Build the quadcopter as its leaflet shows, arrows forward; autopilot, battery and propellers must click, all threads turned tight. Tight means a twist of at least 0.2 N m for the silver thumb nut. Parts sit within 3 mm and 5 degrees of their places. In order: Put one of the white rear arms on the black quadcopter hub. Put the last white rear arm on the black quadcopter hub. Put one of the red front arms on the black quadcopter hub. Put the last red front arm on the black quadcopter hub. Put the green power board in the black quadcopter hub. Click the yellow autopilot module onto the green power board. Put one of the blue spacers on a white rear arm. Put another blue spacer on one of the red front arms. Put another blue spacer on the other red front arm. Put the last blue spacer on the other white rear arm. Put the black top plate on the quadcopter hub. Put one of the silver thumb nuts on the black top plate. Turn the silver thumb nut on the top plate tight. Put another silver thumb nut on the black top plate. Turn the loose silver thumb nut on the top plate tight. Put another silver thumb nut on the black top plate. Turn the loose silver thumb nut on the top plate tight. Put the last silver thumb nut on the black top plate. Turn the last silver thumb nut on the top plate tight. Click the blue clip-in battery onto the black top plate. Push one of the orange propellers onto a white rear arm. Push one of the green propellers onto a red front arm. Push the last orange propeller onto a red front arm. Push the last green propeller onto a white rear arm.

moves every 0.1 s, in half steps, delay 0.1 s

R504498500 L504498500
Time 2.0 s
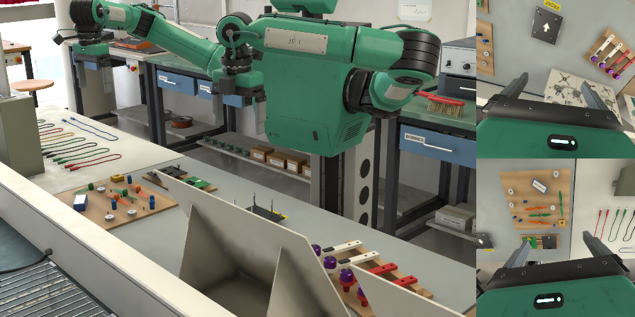C519 R394589670500600500425500566110e416552758 L497595572501600500576499434110e587554556

B495501504
B482504513
B467507523
B459509529
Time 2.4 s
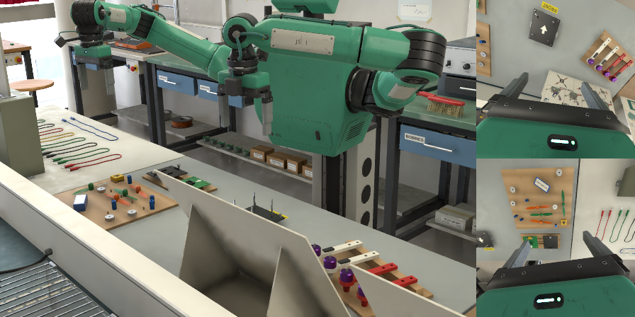C519 R403589667501600500422501562110e420552758 L511595575502600500579499438110e599553562

B460509528
R500498500 L500500500 B469507521
B485503511
hold
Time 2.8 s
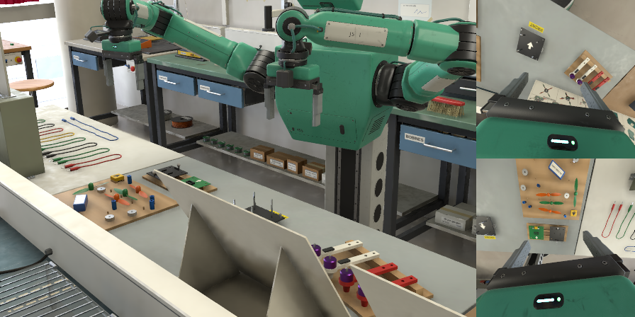C519 R416588667500600499419500558110e427552756 L528594580500600500582500442110e618554573

hold
hold
hold
hold
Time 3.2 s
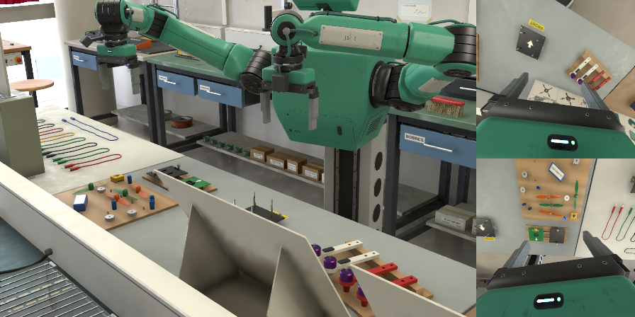C519 R414589666501600500419501558110e427552756 L526595579501600500582499442110e618553573

hold
hold
hold
hold
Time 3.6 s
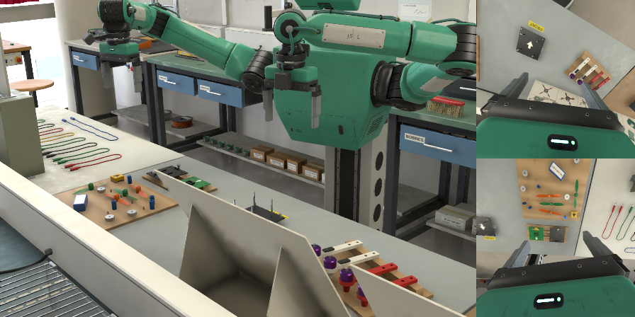C519 R414589666501600500419501558110e427552756 L526595579501600500582499442110e618554573

L506500500500502500460
L510504496500504500460
L520516484500508500460
L530528470500516500460
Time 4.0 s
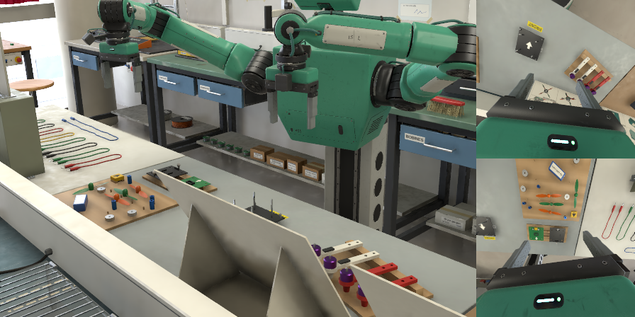C519 R414589666500600500419501558110e427552756 L528597577501600500580499440070e620555572

L544542452500524502464
L555554440500532502500
L563562431500536500500e558544491
L563564429500536500500
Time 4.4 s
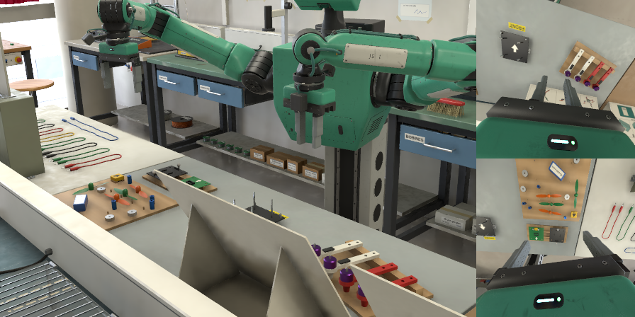C519 R414589666500600500419501558110e427552756 L539608565501600501564500423034e631564570

L557566438498534500500
L550568448498528500500
L536566464500520500500
L522566478500512500500
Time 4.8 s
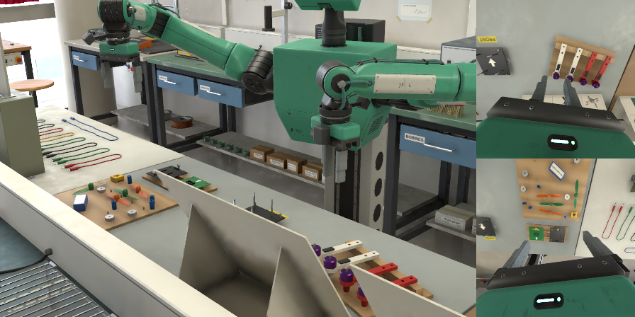C519 R414589666500600500419501558110e427552756 L549625552501600501545501411034e640574569

L510566492498506500500e504526496
L506566498e500522496
L502566502e500522496
L502564502e498522496
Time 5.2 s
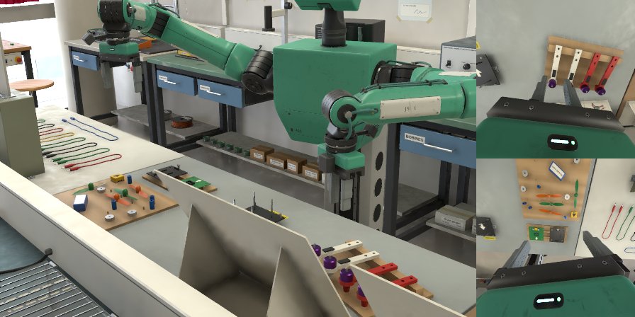C519 R414589666500600500419501558110e427552756 L550638551501600500544500410034e642579568

L502562502
L502556502
L502544502
L500532502
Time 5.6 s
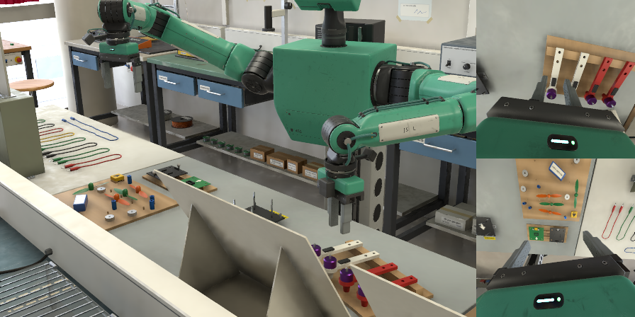C519 R414589666500600500419501558110e427552756 L550651552501600500544500410034e641584567

L500518502
L502506500
hold
L502500502
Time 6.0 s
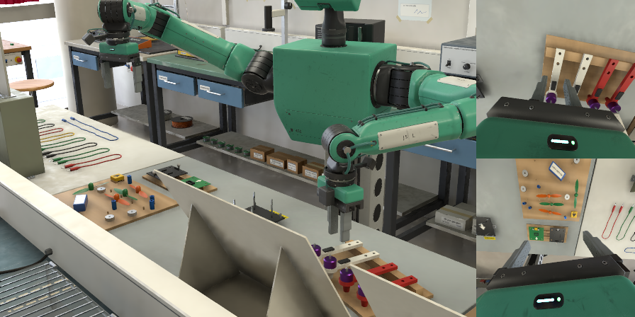C519 R414589666500600500419501558110e427552756 L550653551501600500544500410034e641585567

hold
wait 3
L502496502
L504496502
hold
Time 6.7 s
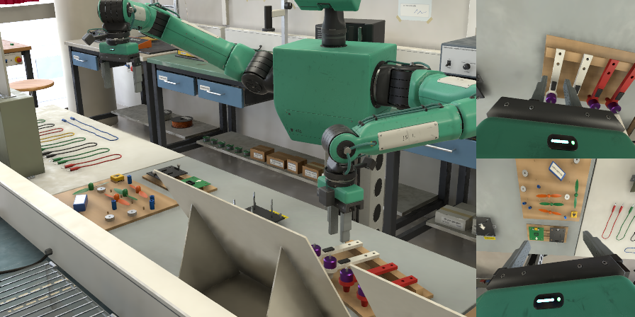C519 R414589666500600500419501558110e427552756 L550653552501600500544500410034e642585567

L502498502
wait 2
L502502502
L502508502
L502520502502502500500
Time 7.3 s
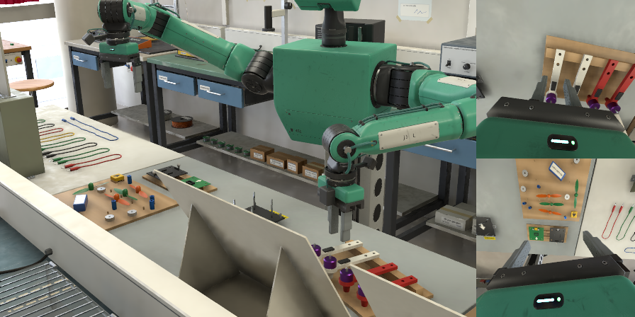C519 R414589666500600500419501558110e427552756 L551654552501600500544500410034e642586567

L502530502
L504534502
L504532502e494506498
L502522502e494504498
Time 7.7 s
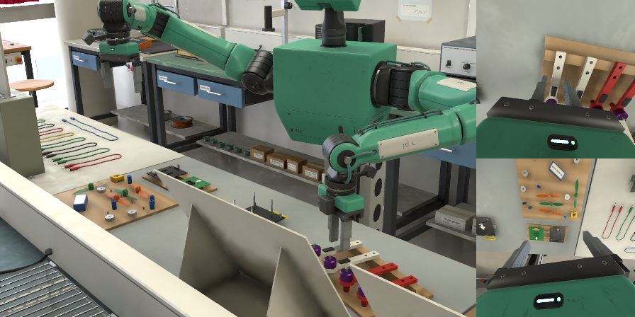C519 R414589666500600500419501558110e427552756 L551661552501600501543501410034e641588567

L500510502
hold
L502500500500500502466
hold
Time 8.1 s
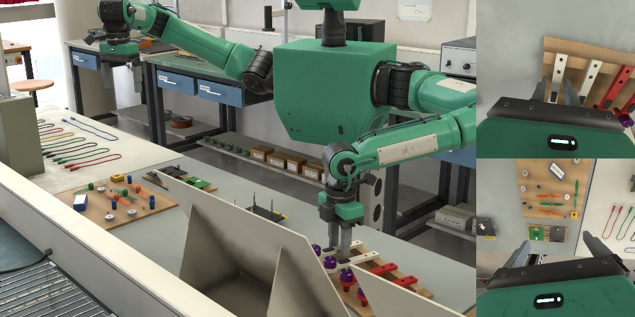C519 R414589666500600500419501558110e427552756 L551663552501600501543500410034e641589567

hold
hold
hold
L502494502
L500488502
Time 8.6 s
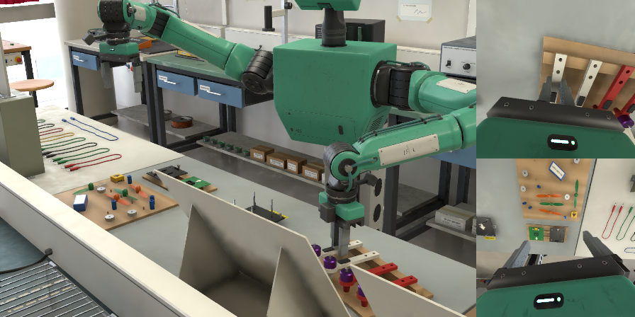C519 R414589666500600500419501558110e427552756 L551663552500600501543501410017e641589567

L498474502500498500500
L496458504500496500500
L484442512500490500500
L468434520500480500500
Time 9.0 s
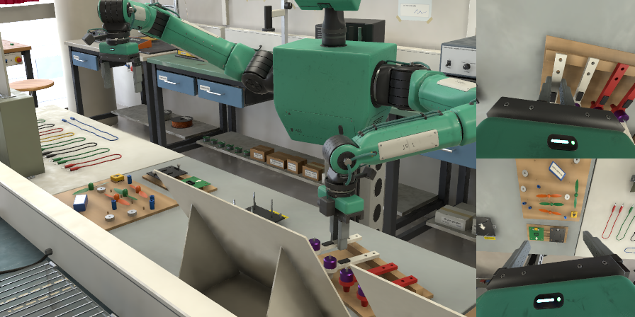C519 R414589666500600500419500558110e427552756 L549655553500600501547501412017e640586567

L446432530500468500500e446466492
L428438541500456500500e432460493
L412452549500446500500
L402468555500440500500
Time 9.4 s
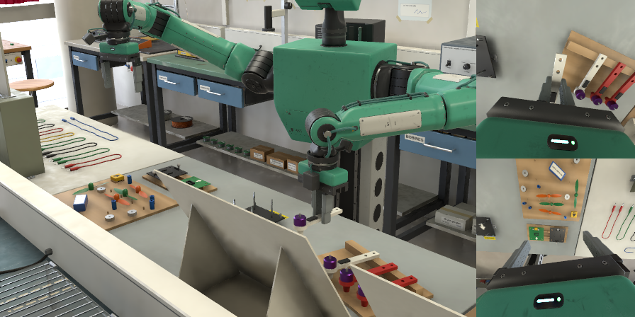C519 R414589666500600500419500558110e427552756 L534642561500600501572500431017e627579566

L398484557500438500500
L400494557500440500500e394486505
L410502553500444502500e404490509
L420508545500450502500e416498511
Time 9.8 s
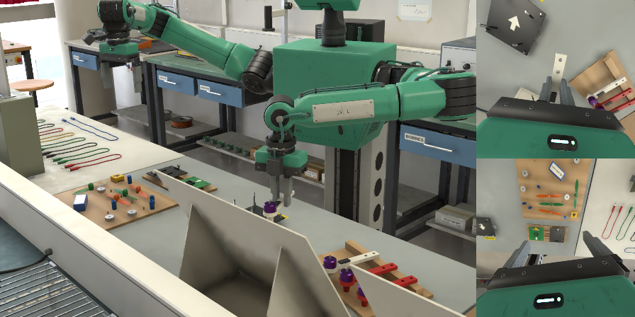C519 R414589666500600500419501558110e427552756 L512640573501600500595499469017e605575567

L440522535500462502500e430506511
L460534524500474502500
L480538512500484502500
L492534506500492500500
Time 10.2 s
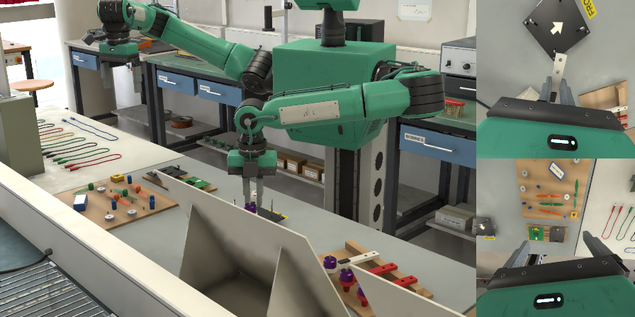C519 R414589666501600500419501558110e427552756 L502647579501600501600500491017e594578568

L500522502
L502510502
hold
hold
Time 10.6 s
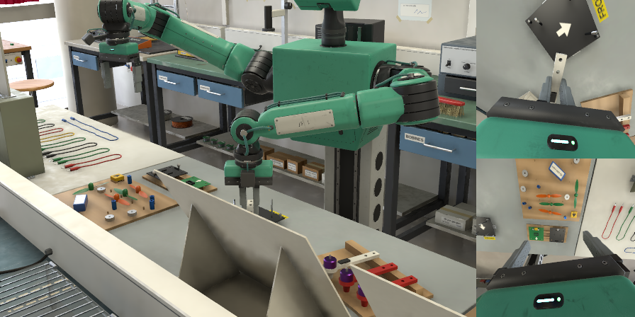C519 R414589666500600500419501558110e427552756 L501651579501600501600499492017e593580568

L504498500
hold
hold
hold
hold
hold
L504498500
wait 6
L502500502
L502502502
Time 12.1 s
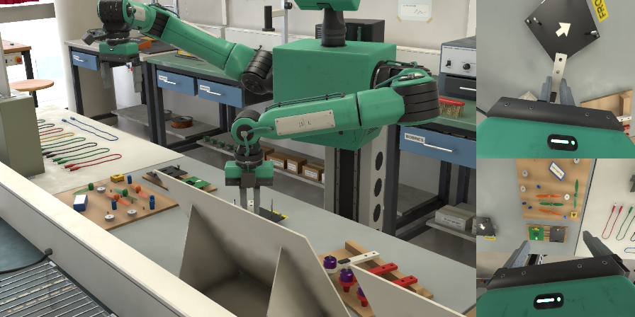C519 R414589666500600500419501558110e427552756 L502651579501600501600499492017e593580568

L502504502
L502504502
L502504500
L504504500
